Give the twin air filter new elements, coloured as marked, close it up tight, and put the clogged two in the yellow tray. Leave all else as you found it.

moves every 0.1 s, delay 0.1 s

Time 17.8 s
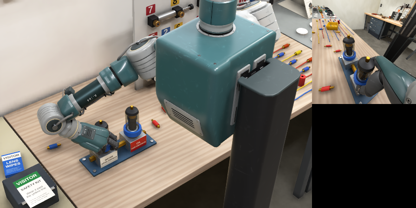C539 R453762526506589544599499487051t515513624i524580626m506580626r490543556l478542551e491687534

R504499500500441501500t501523496i499486498e524506527
R503499501500441501500e511483534
R503499501500443500500t502525496m500485496
R503499501500453500500
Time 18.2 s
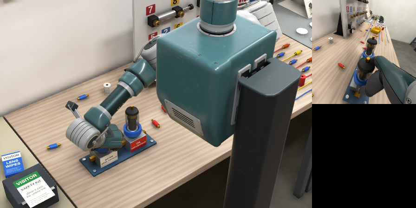C539 R453762526471589534577500564051t514513624i524579626m506580626r490543556l478542551e500688544

R502499500500465500500
R501499499500481500500
hold
hold
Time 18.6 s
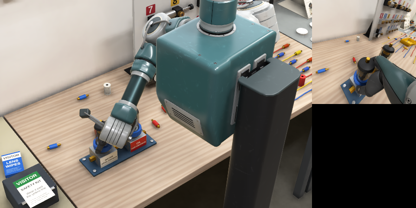C539 R454761527458589516536500593051t514512624i524579626m506579625r490543556l478542551e501679554

R501499498t502519497i499490498m500489497
R502499498t501507500i499496500m500496500
Rt500499500i500501500m500501500
R502499498500502500500t500499500i500501500m500501500
R501500497500511500500t499498500i500502500m500502500
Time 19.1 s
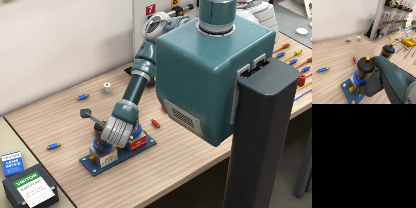C539 R454761527458589516535500594054t515511625i524580626m507581626r490543556l478542551e501679554

R500500497500523500500t500498500i500502500m500502500
R498500496501539500500t500495500i500506500m500505500r500499501l500499501e491518475
R495499495501551500500t500493500i500508500m500508500r500500503l501497503e492526467
R494499495500556500500t500495500r500499504l500499504e494529464
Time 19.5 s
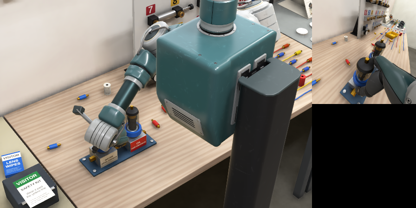C539 R454761526467589531569500572062t514507625i524584626m507584626r490542556l478542551e500684548

R496500497500557500500i499504500r499500505l501498504e490517468
R496500500500557500500t501500500r500498505l500499506e484503472
R495499500501557500500r500500504e484498476
R496500501500557500500r500500502e485494482
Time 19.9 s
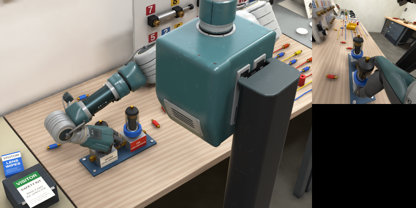C539 R453761526500589545600500500071t515504625i524590626m507590626r490541563l478539557e495691535

R497500502500557500500r500500502e486489490
R496499504501557501500l501500501
R497500504501557501500e499492512
R499500504500557501500r500499501e511496528
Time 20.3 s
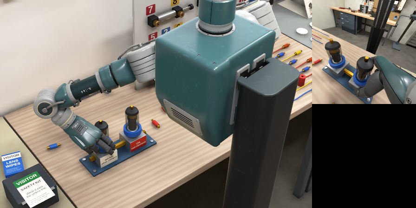C539 R452761526533589531568500427071t515504625i523590626m507590626r490541565l479539559e490688530

R500499506500557500500e526501541
R501500505500557500500
R502500504501557501500
R503500503501557501500
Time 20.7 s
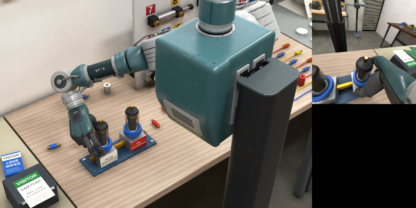C539 R452761527546589497494500400071t515504625i523590626m507590626r490540566l479539560e500689544

R504499503500555501500
R504499502500546501500
R504499500500534501500
R502500498500519500500
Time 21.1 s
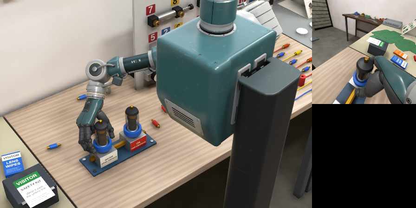C539 R452761527532589468430500428071t515504625i523590626m507590626r490540566l479539560e527695559

hold
hold
hold
hold
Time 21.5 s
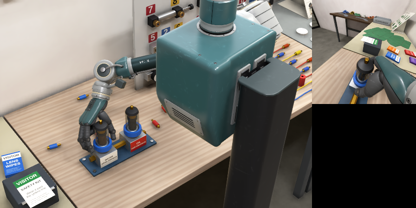C539 R452761527529589465423500437071t515504625i523590626m507590626r490540566l479539560e533696561

hold
R501500499
R501500499
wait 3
Rt500504500i500496500m500494500
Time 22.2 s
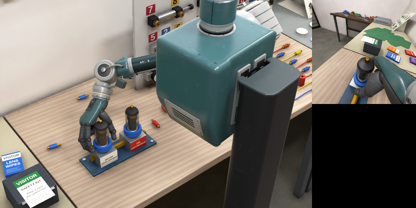C539 R453761527529589465423500436071t515504625i523590626m507590626r490540566l479539560e534696561

Rt500510500i500490500m500489500
Rt500511500i500490500m500488500
R500500499500498500500t500510500i500490500m500495500
R500500498500489500500t500498500i500495500m500499500
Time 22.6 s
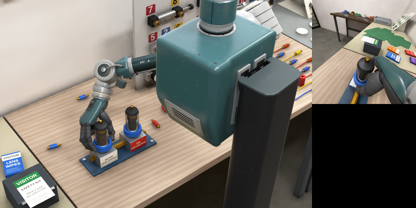C539 R453761527529589465423500436054t515512625i524581626m507581626r490540566l479539560e534696561

R499500497500476500500t500506499m500495498
R498500496501461500500t501523496i499488498m499486496r500500498l500500498
R498500496501449500500t503540489i498480496m499479493r500500497
R499499495500444500500t503543487i498478495m499477493l501500497
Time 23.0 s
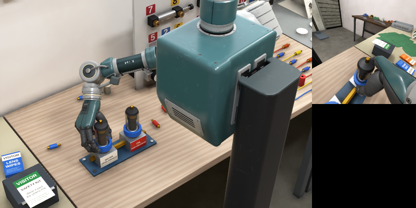C539 R453761527540589479454500411051t516513624i524579626m506580625r490540565l479539559e521694557

R499499495500442500500i498478495m499477493r500500497l501501497
R500499495500442500500t501539489i499480496m500478495r500500497
R501498495501442500500t500534491i499482497m500481496l500500498
R502498496501442500500t499528494i499485498m500484497r500500497l500500498
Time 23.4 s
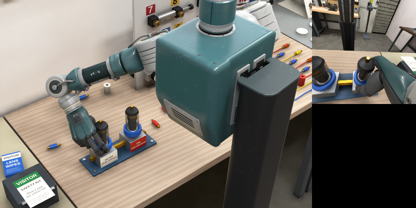C539 R453761526543589514533499405050t517514625i524579625m506579625r490540561l479540556e496687541

R503499496501442500500t498522496i499488498m500487497l500500498
R505499496500442500500t499516498i499491499m500489498r500501497l500501498
R506499497500442500500t499513498i499492499m500490498l500501498e505504503
R506500498500442500500t499511498i499493499m500491498l500501498e515514508
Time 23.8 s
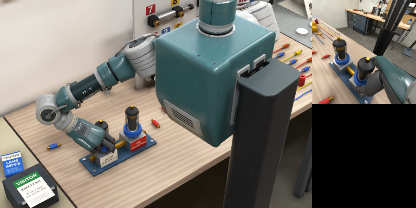C539 R453761526518589541591500459051t515513625i524579626m507580626r490541558l479540553e489684533

R506500498500442500500t500514498m500490498r499501499e523521513
R506499499500443500500t501522497i499489498m500487497l500501499e527518519
R505499500500443500500t501530494i499486498m499484496r499501499e519500526
R505499501500442500500t501532494i499486498r500501499e505475533
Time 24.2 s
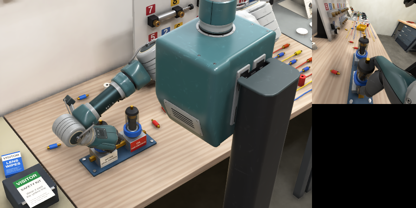C539 R454761526483589541592500538051t515512624i524578625m507579626r490542557l478541551e497691538

R505499501500444500500t501531494e500464535
R505499501500454499500t501529494r500501499
R505500500500467499500t501527495i498487498m500485496e509483521
R504500499500482500500t500525496i498488498m500487497e509494512
